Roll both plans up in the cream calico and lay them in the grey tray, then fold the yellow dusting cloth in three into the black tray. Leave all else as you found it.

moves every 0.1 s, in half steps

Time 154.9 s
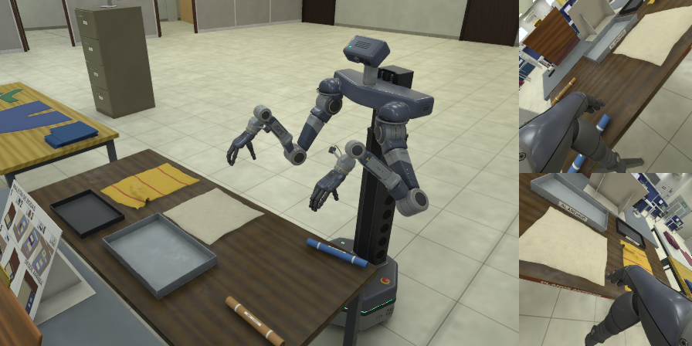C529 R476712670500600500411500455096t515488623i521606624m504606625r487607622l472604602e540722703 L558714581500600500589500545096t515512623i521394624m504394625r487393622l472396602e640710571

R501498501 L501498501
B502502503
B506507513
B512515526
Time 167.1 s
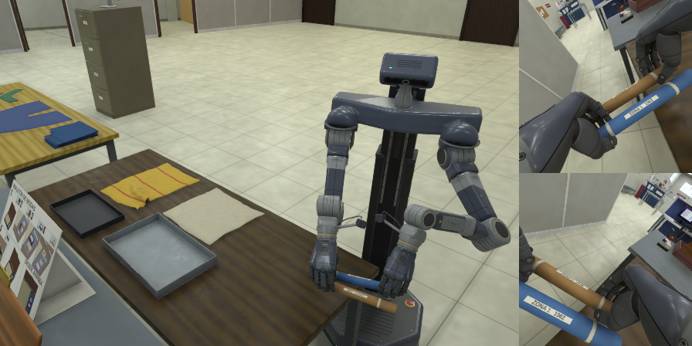C529 R548721477516599494463500407021t516525625i522561626m504561626r488560622l473557609e562716568 L587722474484598509547500588022t516475624i521438626m504439625r487441622l472443609e678701510

B486472489
B483466486
R499498504 B480460483
Lt497478494m500503499r501505498l501501499 B477455481
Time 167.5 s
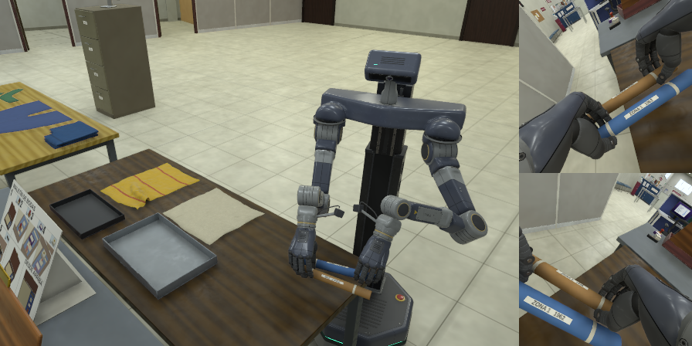C529 R535721491516599493460500409021t516525625i522561626m504561626r488560622l473557609e550716583 L573721486485598509550500586022t516475624i521438626m504439625r487441622l472443609e664701521

B474451479
B472447477
B471443476
B470440475
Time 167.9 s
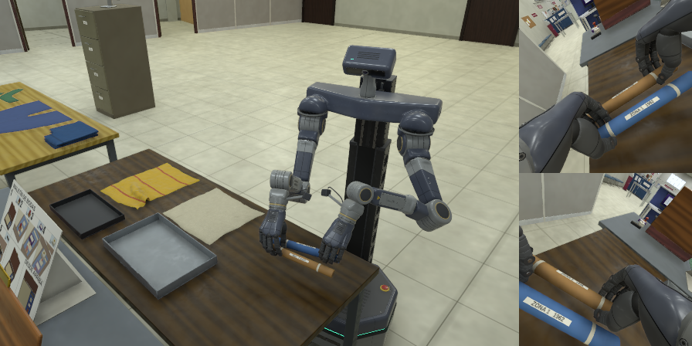C529 R509721521515599492453500412021t516525625i522561626m504561626r488560622l473557609e532716609 L546721514485598510557500582022t515476625i521438626m504439625r488441621l473443609e642701540

B468438474
L500498503 B467437473
B467437473
Lt499478493i499512496m500502499r501504498l499500500 B468438474
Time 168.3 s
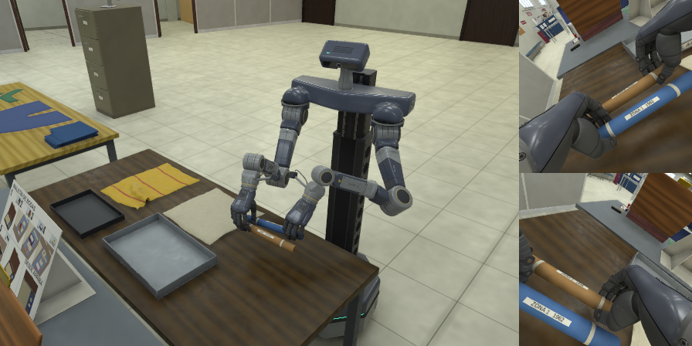C529 R483721556514598490446500416021t516525625i522561626m504561626r488560622l473557609e513716642 L520721545486598511563500577022t515476625i521438626m504439625r488441621l473443609e617701563

B468439474
B469440475
B471443476
B473447478
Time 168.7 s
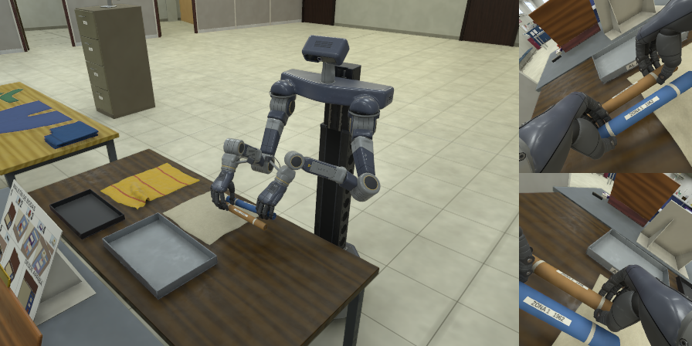C529 R461721591514598489440500420021t516525625i522561626m504561626r488560622l473557609e498716674 L497721578487598512569500572022t515475624i521438626m504438625r488441621l472442609e595701588

B475451479
B477456481
B480462484
Rt500521494i498485495m500497499 B484467487
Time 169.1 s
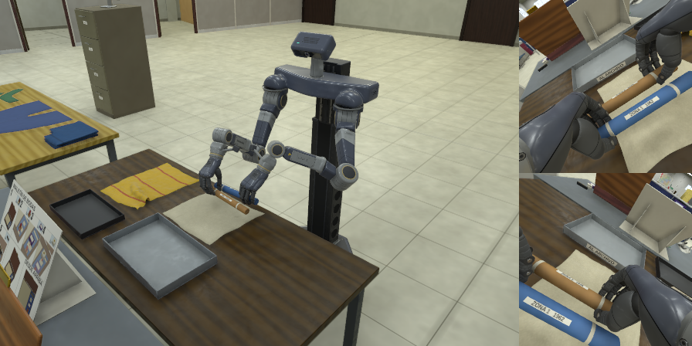C529 R446721619513598488435500424021t516525625i522561626m504561626r488560622l473557609e488716699 L481721603488599512573500568022t515475624i521438626m504438625r488441621l472442609e580701608

B487473489
B490480491
Lm500502500r500503499l501501500 B494488494
B497494498
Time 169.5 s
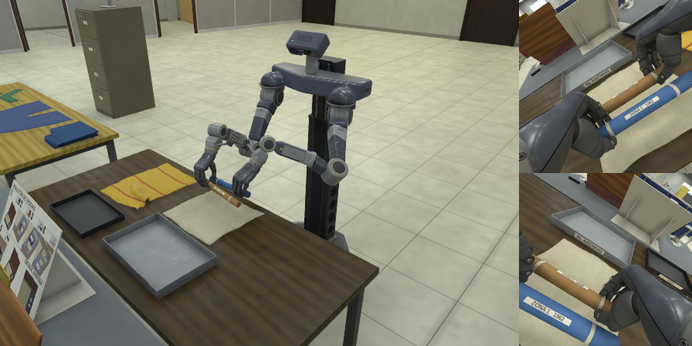C529 R440721632513598488433500426021t516525625i520561626m504562626r487560622l473557609e484716711 L474721615489599513575500566022t515475624i521438626m504438625r488440621l472442609e573701617

hold
hold
hold
hold
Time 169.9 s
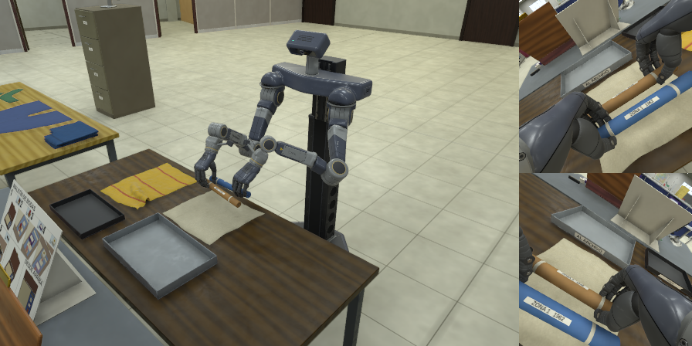C529 R440721631513599488433500426021t516525625i520561626m504562626r487560622l473557609e484716711 L475721615488598513575500566022t515475624i521438626m504438626r488440621l472442609e573701617

hold
R499516501 L499516501
R494536500 L494536500
R490558499 L490556499
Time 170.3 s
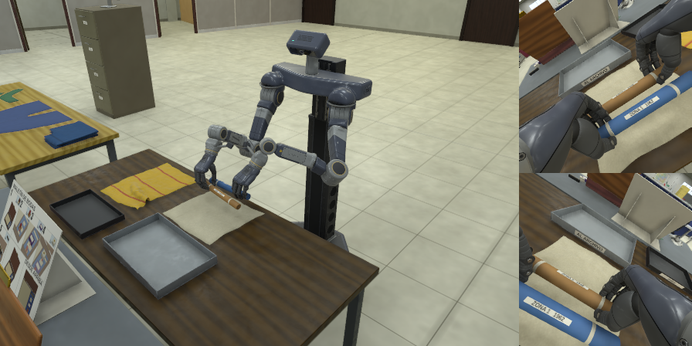C529 R440724631513599488433500426021t516525625i520561626m504562626r487560622l473557609e485718712 L474724615488598513575500566022t515475624i521438626m504438626r488440621l472442609e574703618

R489566498 L489568500500498500500
R490568499500498500500 L492568500e504522517
R493558502 L494558500
R496544502 L497544500
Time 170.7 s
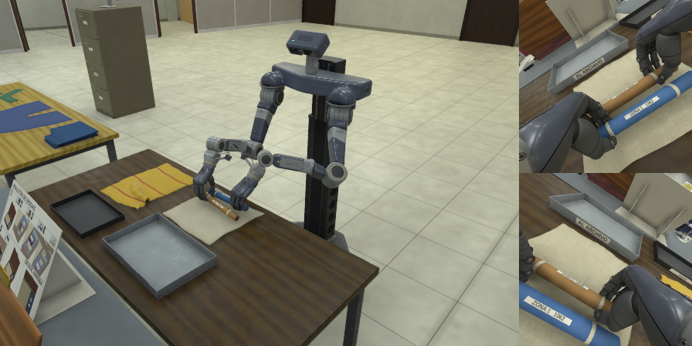C529 R437739631513599489434500425021t516525625i520561626m504562626r487560622l473557609e487721716 L472739614489598513574500567022t515475624i521438626m504438626r488440621l472442609e575708622

R499530501 L499530501
R501516501 L501516501
hold
hold
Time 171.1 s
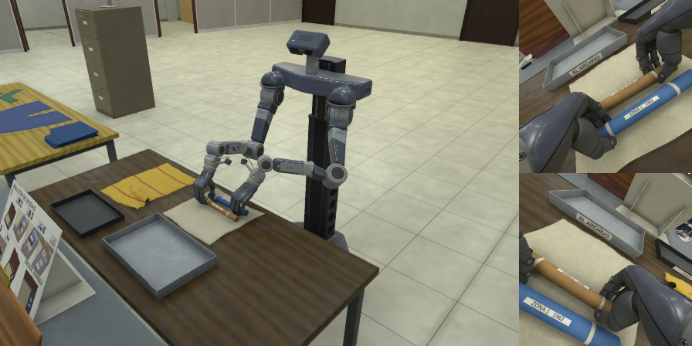C529 R437743631513598488434499425022t515525625i520561626m504562626r487560622l473557609e487722717 L472744614488598513574500567022t515475624i521438626m504438626r488440621l472442609e575710624

hold
Lm500503499r501504498l499501500
Rt499521494i500484494
L500496500
hold
L500498500
hold
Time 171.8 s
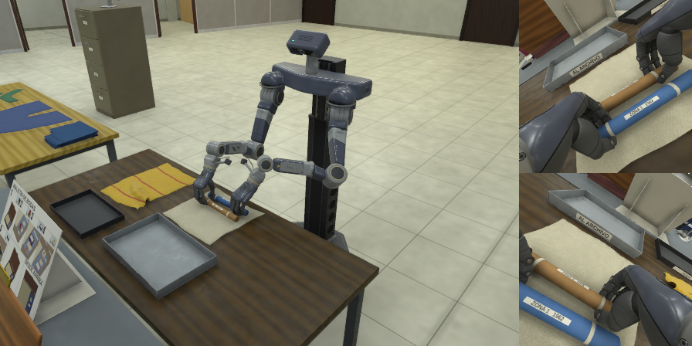C529 R437743631513598488433499425022t515525625i520561626m504562626r487560622l473557609e487722717 L472744614488598513574500567022t515475624i521438626m504438626r488440621l471442609e575709624

hold
Rt500516496i500488496m500498499r500498499 Lt499484496i500509497m500502499r500502499l500501500
R501504501t500505499i500496499m500499500r500499500 L503500503t500494499i500503499m500501500r500501500
R500504500t500499500i500501500m500501500r500501500l500501500 Lt500501500i500499500m500499500r500499500l500499500
R500504500t500498500i500502500m500502500r500502500l500503500 L502498504t500502500i500498500m500498500r500498500l500497500
R500504500t500498500i500504500m500504500r500504500l500504500 L502498504t500503500i500497500m500496500r500496500l500496500
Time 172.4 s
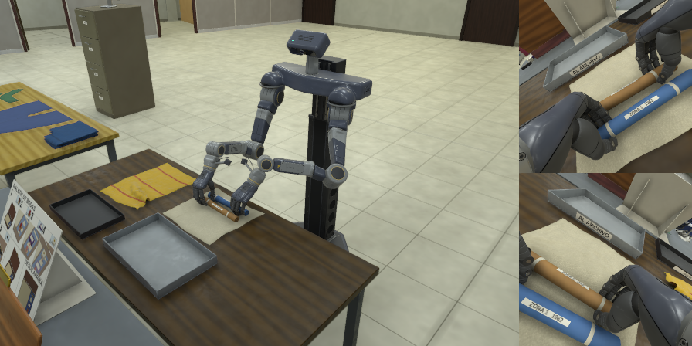C529 R436744630513598488434500425026t515522625i521563626m504563626r487561622l473559609e487721717 L472744614488598513574500567026t515478625i521436626m504437626r488438621l472440609e575710624

R500498500t500497500i500504500m500505500r500505500l500505500 L504496504t500504500i500496500m500495500r500495500l500495500
R500478500t500492499i500513499m500511500r500511500l500512500 L504478504t500507500i500489500m500489500r500489500l500488500
R503458506t500495499i500510499r500511500l501511500 L504458504499500499500t500503500r500490500
R515446525503502500500t500499500l500511500 L514446505498498496500t500500499i500494499l500489500
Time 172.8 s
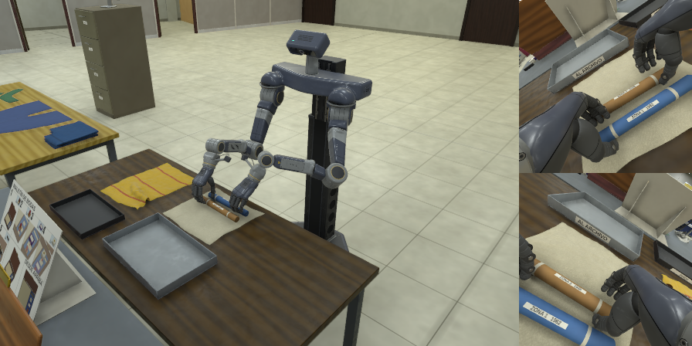C529 R437738631513599489434500425043t515516624i521574625m504574626r487573622l473571609e486721716 L473738615489599512574500567042t515483625i521425626m503426626r488427621l472429610e575708623

R525446547507502501500t500503501l499507500 L527448509500498494500t500498500r499497500l501493500e499476480
R537464569510502501500t500503500 L540464512500496492500
R545486584513504501500t500502500 L550484513498494487500i500501500
R549498589514504502500 L552498515499494486500
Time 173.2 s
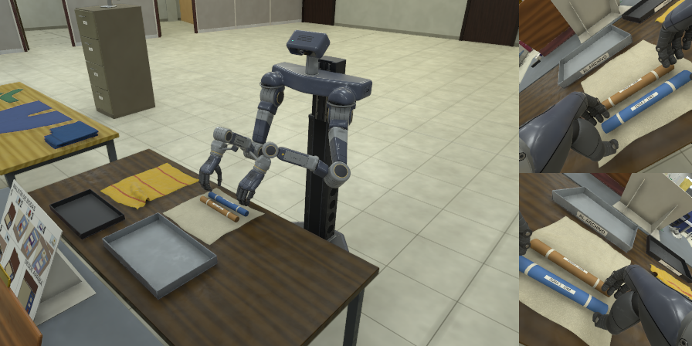C529 R445732646511599496431505427041t515519624i521575625m504575626r487575622l472576609e489724720 L482732617496599511571495570041t515481625i521426625m503425626r487426621l473423610e577706620

R546508583513504501500 L549508515498496487500
R531534558508502500500 L533532509498498490500
R514556529506502500500 L516556504e518520513
R505554510 L504554501
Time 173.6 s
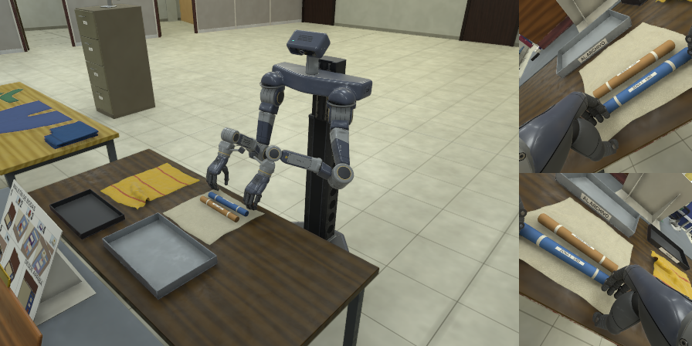C529 R450738657511599500430508429041t515519624i521575625m504575626r487575622l472576609e495730729 L488738618501599511570492571040t515481625i521426625m503425626r487425621l473423610e581709622

R503538503 L501538501
R501526501i500499500 L501524501
R501520501 L501518501
R503512503 L500510503
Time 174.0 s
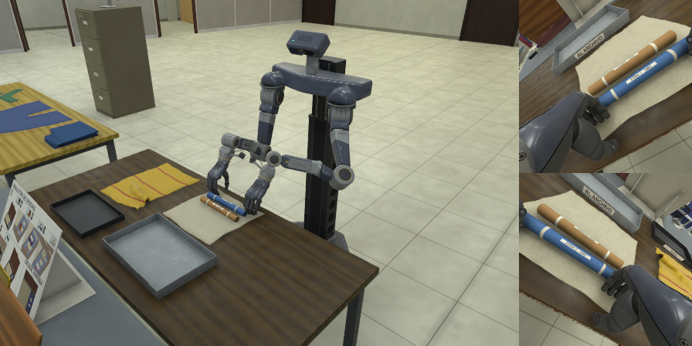C529 R450745656510599501430508429040t515519624i521574625m504574625r487575622l472576609e497732732 L488745618501599510570492571040t515481625i521426625m504426625r487425621l473423610e583712624

hold
Lm501500500
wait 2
Lm500499501
Re486498506 Li500499500
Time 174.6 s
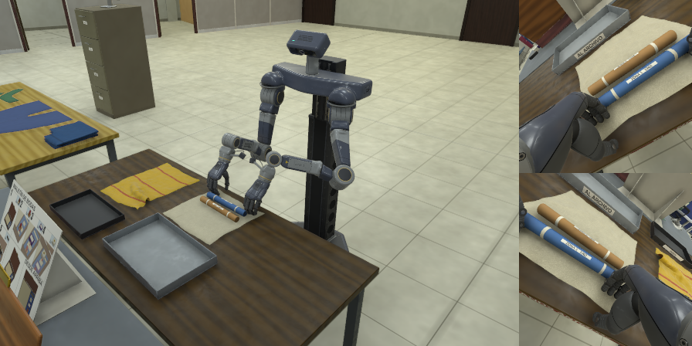C529 R450745657510600500430507429040t515519624i521574625m504574625r487575622l472576609e498732732 L488745618500599510570493571040t515481625i521426625m504427624r487425621l473423610e583712624

Rm499501501 Lm500498501
R507504510e489502515 L507504510
R516504521500498500500 L519504523499498501500m500498502
R524504530496498504500m500501501 L530504533496498504500
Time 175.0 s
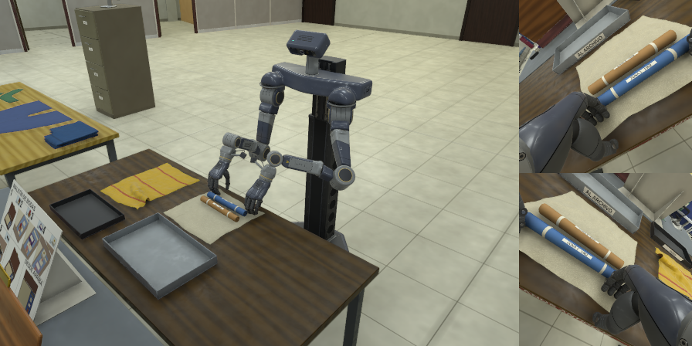C529 R451745658509600500430507429040t515519624i521574625m503575625r487575622l472576609e496732736 L490745620500600509570494572041t515481625i521425625m504425625r487425621l473423610e584713625

R530506533490498507500 L533506535492498509500
R525508529485500513500 L530510530486500512500e545526531
R519510523481500518500 L522512523481500518500m500502500e550528538
R516512518478500521500m500499501 L516514518478500521500e552532547
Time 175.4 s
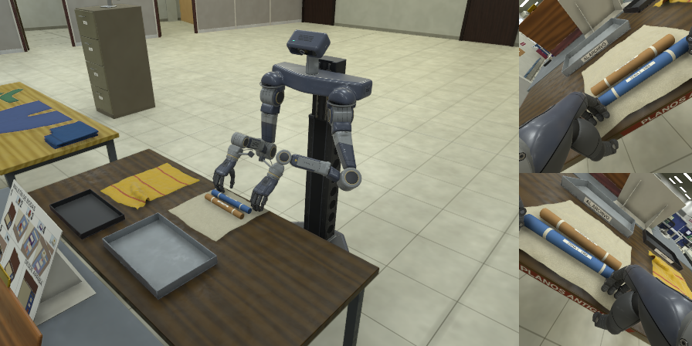C529 R456746663501600491431494428041t515519624i521574625m504576626r487575622l472576609e506736747 L495745625491600500569506572042t515481625i521425625m504423626r487425621l473423610e594719632

R515512516477500522500 L515514516477500522500m500503500e552530553
R515514516476500524500m500497500 L515514516477500522500m499504500e553524552
R512514516474500522500 L513514515477500522500e551516545
R512514516474500522500m500495499 L512512514477500522500m499505499e548508536
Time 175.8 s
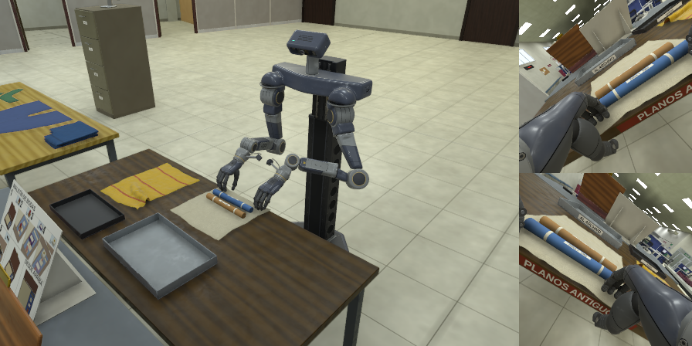C529 R458748665482594471435466432042t515519624i521574625m504577626r487575622l472576609e519736762 L497748627472594480565534568042t515481625i521425625m504423626r487425621l473423610e606724643

R511512515476502524500 L512512514476500524500m500505499e542500528
R510512512476502524500m500495499 L510512512476498524500m500505499
R508512512476500524500e557478533 L510512512477500522500
R508512512477500522500e564478516 L510512512477500522500
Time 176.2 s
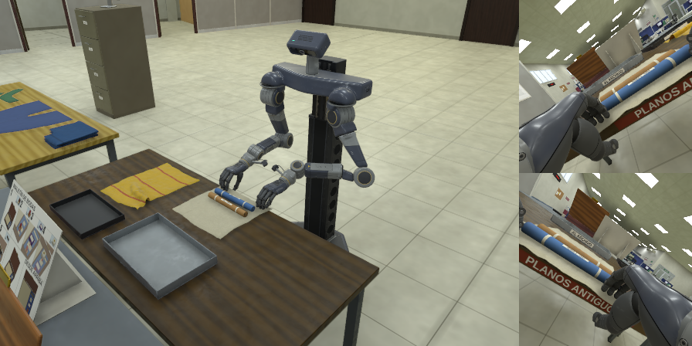C529 R459749667466582455443444440040t515519624i521574625m504574626r487575622l472576609e531732773 L499749629456582464557556559040t515481625i521425625m504426626r487425621l473423610e614724647

R509512514477500522500 L510512509477500522500
R512510508480500519500m500497499 L509510508481500521500
R509504502482500516500 L504504504485500516500m501502499
R501494499486500512500 L500494500486500512500
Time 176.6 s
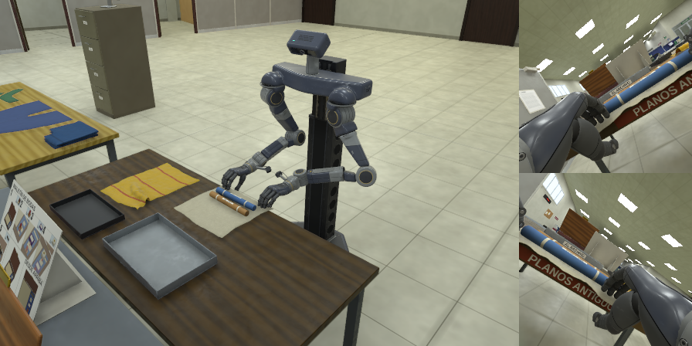C529 R461751668454569444452428450039t515519624i521574625m504573625r487575622l472576609e547727767 L500751630445569453548572550040t515481625i521425625m504427625r487425621l473423610e616723647

R494482495490500507500m500499499 L493482496490500507500m500500499
R491478492493500505500m500502500 L491478495495500506500m500498500e499504507
Rm500503501 L494484497
R500494500 Lm500498501
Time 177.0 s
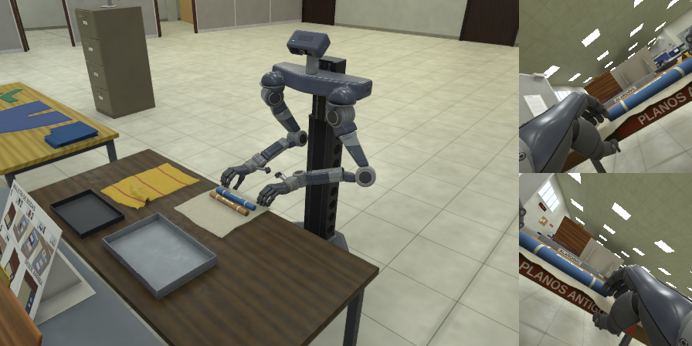C529 R459747666452564440455423454040t515519624i521574625m504573625r487575622l472576609e548727765 L498747629442564449544577546040t515481625i521425625m504427625r487425621l473423610e615724648

hold
hold
Rt500505500i500495500m500495500r500494500l500496500 Lt500494500i500505500m500505500r500505500l500503500
R499498501 L500498500
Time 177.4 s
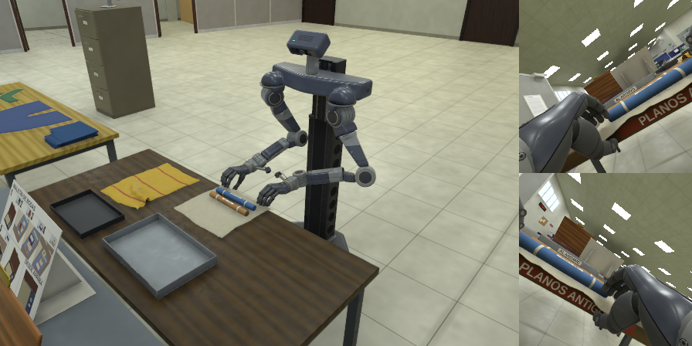C529 R459747666452564440455423454035t515521625i521571625m504572626r487572622l472574609e548727765 L498747629442564449544577546035t515478625i521428625m504428625r487428621l473424610e615724648

R499496501t500505500i500495500m500494500r500494500l500496500 L500496500t500495500i500505500m500505500l500503500
Rt500505500i500495500m500494500r500494499l500495500 Lt500495500i500505500m500505500r500504500l500504500
Ri500495500m500494500r500494500l500495500 Lt500495500i500505500m500505500r500504500
Rt500504500i500495500m500494500r500494500l500495500 Lt500495500i500505500m500505500r500504500l500504500
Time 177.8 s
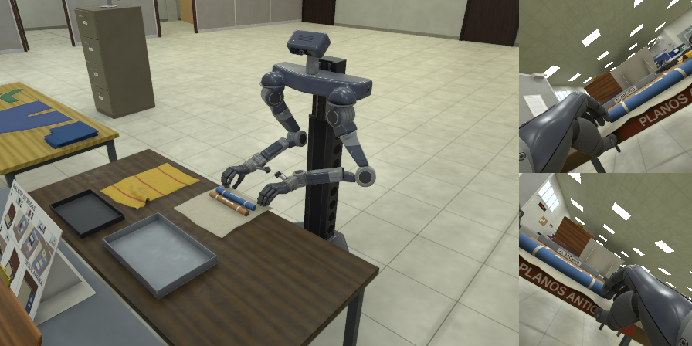C529 R459747666452564440455423454024t515526625i521566625m504565626r487565622l472569609e548727765 L498747628442564449544577546024t515472625i521433625m504434625r487433621l473428610e615724648

Rt500505500i500495500m500494500r500495500l500494500 Lt499495500i500505500m500505500r500504500l500505500
Rt499505500i500495500m500494500r500494500l500494500 Lt499496500i500505500m500505500r500504500
Rt499505500i500495500m500494500r500494500l500494500 Lt500495500i500505500m500505500r500504500l500505500
Rt500505500i500495500m500494500r500494500l500494500 Lt500495500i500505500m500505500r500504500l500505500
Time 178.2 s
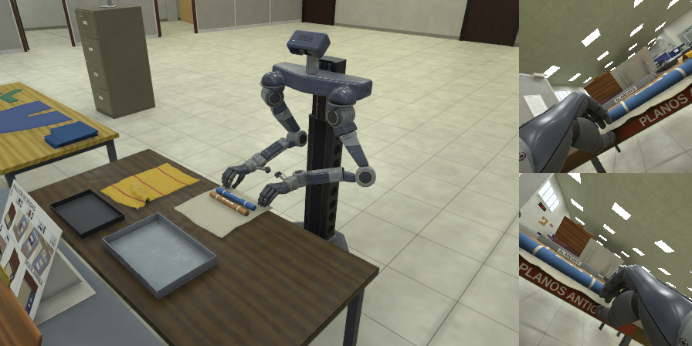C529 R459747666452564440455423454012t515532625i521560625m504557626r487558622l472562610e548727765 L498747628442564449544577546012t515467625i521440625m504440626r487438621l473434610e615724648

Rt500505500i500495500m500494500r500494500l500494500 Lt500495500i500505500m500505500r500504500l500506500
Rt500505500i500495500m500494500r500494500l500494500 Lt500495500i500505500m500506500r500504500l500506500
Rt500505500i500494500m500494500r500494500l500494500 Lt500495500i500505500m500506500r500504500l500506500
Rt500506500i500494500m500495500r500495499l501494500 Lt500495500i500506500m500506500r500505500l500506500
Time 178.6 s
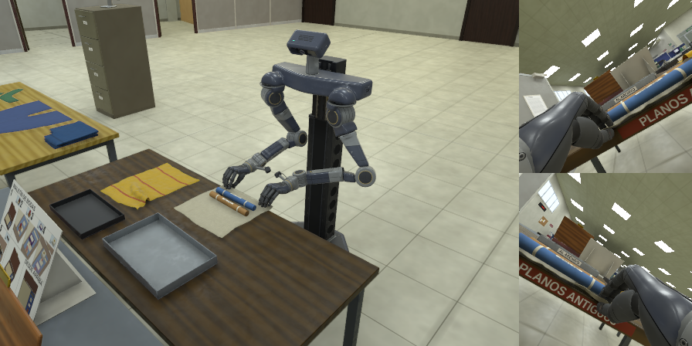C529 R459747666452564440455423454000t515538625i521554626m504551626r487550622l472554610e548727765 L498747628442564449544577546000t515461625i521446626m504447626r487443621l473441610e615724648

Rt500506500i500494499m500496499l501495500 Lt500494499i500506499m500506499r500505500l500506500
Rt500508499i500494498 Lt500493499i500507498m500506499r500505500l500506500
Ri500497499 Lt500494499i500504499m500502499r500507500l500506499
Rt502521492i499488496m501492496 Lt502478491i498512495m500506496
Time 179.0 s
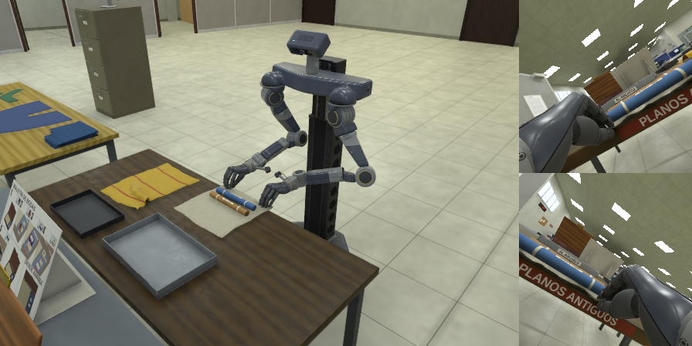C529 R459746666452564440455423454000t515540626i521552626m503550627r487547621l473549610e548727765 L498746628442564449544577546000t515461626i522448626m504449627r487451622l473450609e615724648

Rt504536481i498479490m502487492 Lt505462480i497521490m501511493
Rt507546470i497473485m502483490 Lt507454471i497527486m502515492
R499502501501500499500t507543472 L500498500501500499500t507456473
R494492500505500494500 L497488497505500494500t506456473
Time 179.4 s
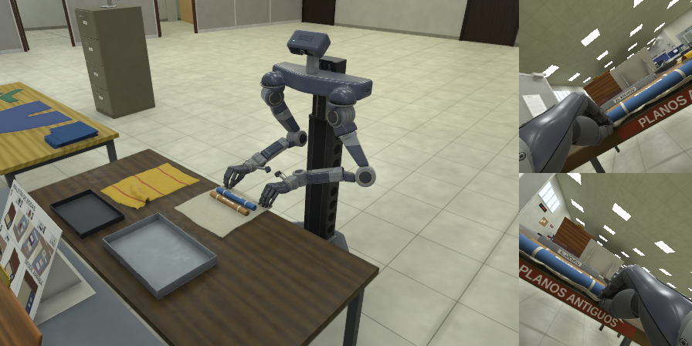C529 R459746666452565440455424453000t514545624i521550626m503551627r487547621l473549610e547727765 L498746629442565450545576547000t515455624i522448626m502452625r487453621l473451609e615724648

R490480499511500491500i497474486 L495476490509500490500t506458473i496527486
R486470495514502488500 L492470488512500487500i496528485
R483466492515502487500 L491468486514498485500
R483466489516502485500 L491468483515498484500
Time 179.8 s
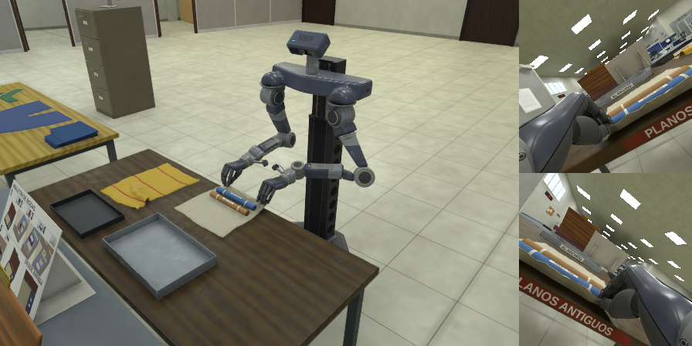C529 R457741664459574447448433446000t514545624i522551626m504551627r487547621l473549610e533731772 L496741627449575458552566554000t516454624i523447626m503456624r487453621l473451609e614725650

R482468484519500482500 L488470478516498482500m502508495
R479472481522500479500 L485472475519498479500
R478478480523500478500 L483478474523500478500
R477482481524500476500 L482484475523500478500
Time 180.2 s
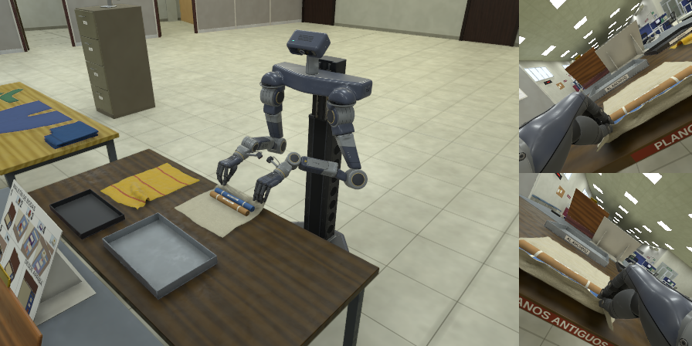C529 R454736660472587460439452437000t514546624i522551626m504551627r487547621l473549610e519736762 L492736623462588471561548563000t517453623i523447627m504456624r487453621l473451609e605728650

R477484481526500478500 L482486475522500476500
R477484481526500478500 L482486475523500475500
R477484481525502479500 L481484474524500476500
R475488480523502478500e441482416 L481486474523498478500
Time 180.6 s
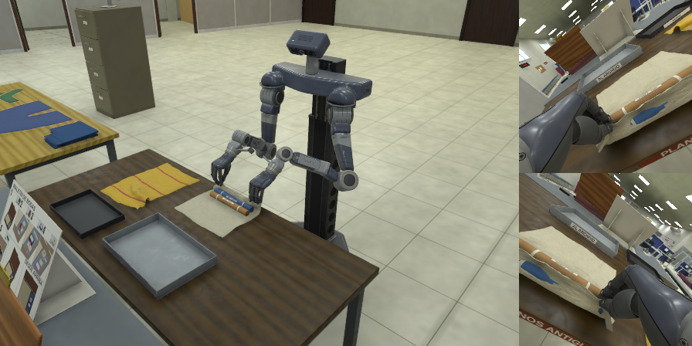C529 R450734656486596475434472431000t514546623i522551626m504551627r487547621l473549610e505736745 L488735619476596486567527569000t517452623i523446627m504456623r487453621l473451609e591724638

R475494480524500476500 L479492475522498476500
R477498481524500476500 L481498474522500476500
R475500480526500478500 L481500474523500478500
R475502480525500479500t507539474 L481502474523498478500
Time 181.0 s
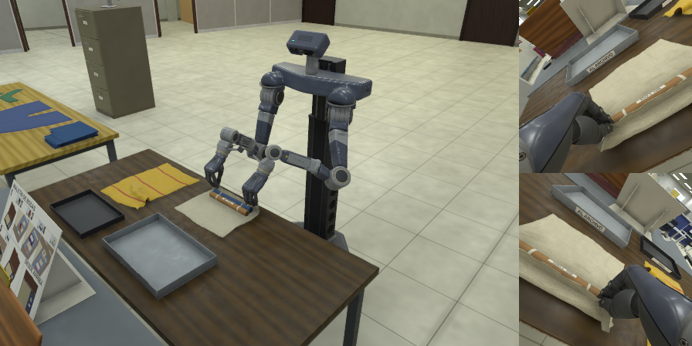C529 R445735651505600495431500428000t514546623i522551626m504551627r487547621l473549610e493730729 L484735614495600505569500572000t517452623i523445627m504456623r487453621l473451609e579714627

R475504480523502478500 L479504473523500478500
R475504480522502479500 L479504475522500479500
R475504480520500481500 L479504475519500479500
R478506483518500484500 L482506475516500482500
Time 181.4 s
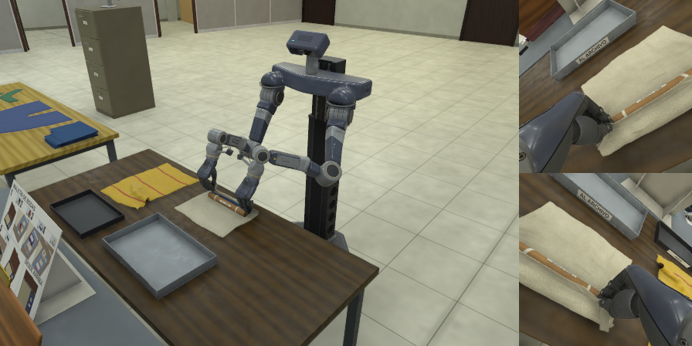C529 R441736647521597511432522430000t514546623i522551626m504551627r487547621l473549610e484721718 L479736609510597520568478570000t517451623i523445627m504456623r487453621l473451609e568706622

R481506485514500488500 L485506481512498487500
R487504491510500493500 L491502486508498491500
R493500499
hold
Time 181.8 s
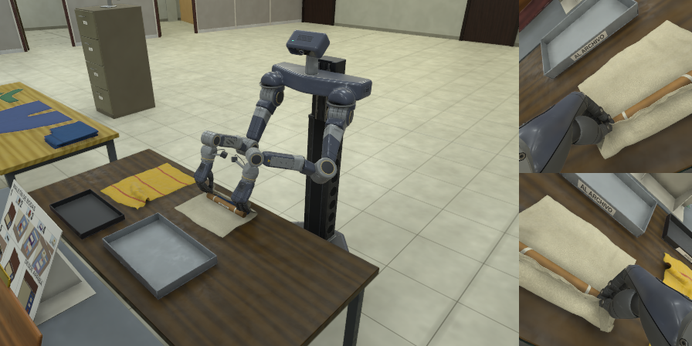C529 R439737645526595516434530431000t514546623i522551626m504551627r487547621l473549610e480716713 L477737608515595526566471569000t516451623i524445627m504456623r487453621l473451609e562701621

hold
hold
R496498502t506534479i497478489m501488492r500503501l498503500 L501500496t504468480i495527488m501504497r500497501l498497501
R493498499t503509494i499499498m500507498r499514502l496514502 L498500493t501494495i497507496m500491500r499487502l496484503
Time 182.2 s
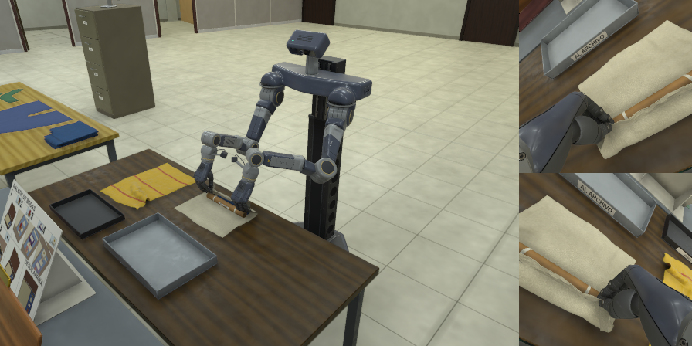C529 R439737644525595516434529431000t514546623i522552626m504551627r487549622l472551610e480715713 L477737607515595526566471569000t517451623i524444627m505455623r487451622l472449609e562701621

R491498498t501476502i501524502m500526500r499529502l497527502 L498498493t498527502i500482500m499469503r498469502l497472502
R493498499t501464502i500530499m500530500r500529500l501530500 L498498493t498537502i499476499m499460503r499471500l502469499
R494498497t501460501i499527498m501521499r501518499l502520498 L497498494t497542502i498478498m500467501r501482498l503480498
R494498495t500479499m500512498r501511498l502510498 L496496496t499521500i498485498m500486499r502490498l502489498
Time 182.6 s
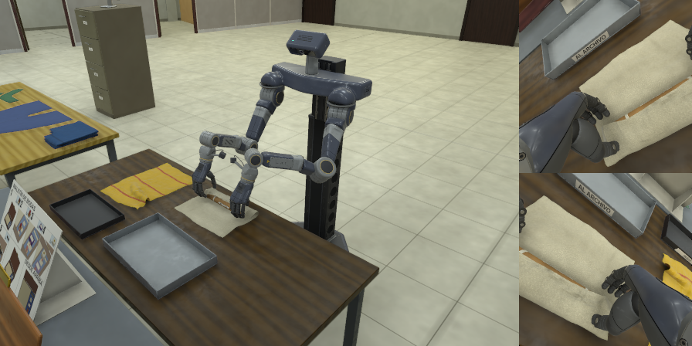C529 R437737644525595516434529431049t516516625i522580626m504579626r487578623l471581611e479714712 L476737606515595526566471569049t516484625i522422626m504418626r486421623l472417610e562701621

R490496488497500503500t499493500i499505500m500505499r501506499l502505498 L488494489497500503500t499507499m500497499r501494499l501496499
R482492481495500506500 L481494480495500506500i500497500m500501500
R475490474492500509500t500501500r500502500 L475492474492500509500t500499500
R470490470491500510500l500501500 L470490470489500509500
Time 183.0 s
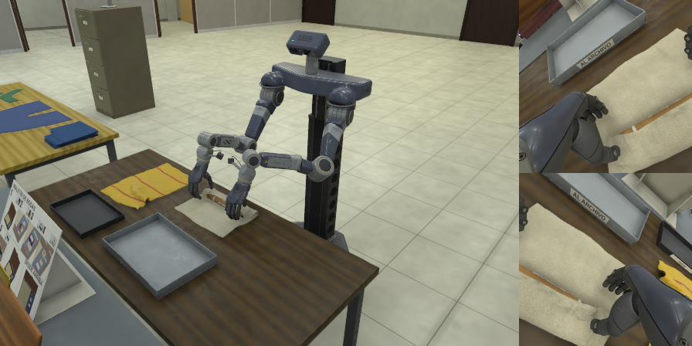C529 R432736638521597512433523430061t515509624i521585626m504584625r488585622l473586609e478712710 L471736601511597521567477570061t515491624i521416625m504415625r487416622l473413609e559699621

R466490463488500513500 L465490465485500511500e483480495
R460490458485500516500 L460490458484500512500
R459490456485500519500 L459490456482500513500
R460490458487500518500 L460488458482502513500
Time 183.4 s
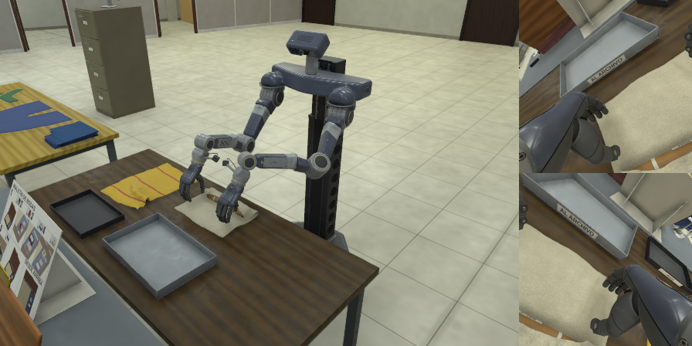C529 R423734629509600503431508428061t515509624i521585626m504584625r487585622l473587609e476709708 L462734591503600510569491572060t515491624i521416625m504415625r487416622l473413609e556695621

R467490465488500513500 L466490466484502512500
R476492476491500510500 L476492476488500508500
R488496489 L488496489493500505500
R499498499497500503500
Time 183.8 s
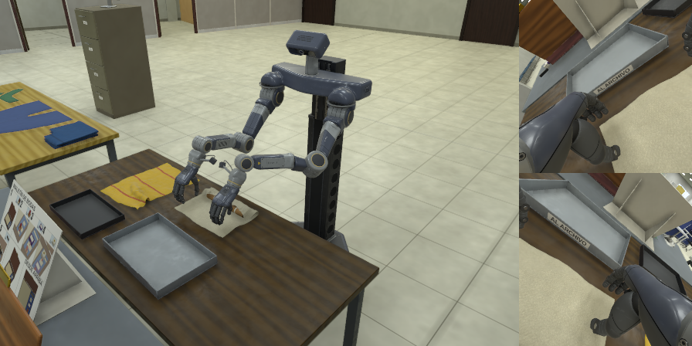C529 R418733624503600498431501428061t515509624i521585626m504584625r487585622l473587609e475706706 L457733586498600502570500572060t515491624i521416625m504415625r487416622l473413609e553693621

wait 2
R501498501
hold
L502500504
hold
